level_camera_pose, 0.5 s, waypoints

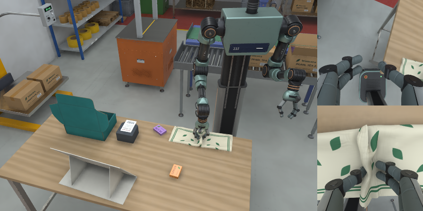R 238 1279 1263, 0 100 -1, -96 0 28, 15, tips 0 -13 146, 12 18 147, -12 19 146. L 695 1008 1152, -15 91 -38, -99 -14 6, 31, tips 0 25 145, 12 -23 147, -12 -23 147. Base. Camera 1297, -2 62 78, 100 4 0
R560820566500600499404500528015t500500500i500500500m500500500 L674752538485591462401486506031t500500500i500500500m500500500 B500500500

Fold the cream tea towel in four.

R559820566500600500404500528000t500507500i500491500m500492500 L674752538485591462401487506031m500499499
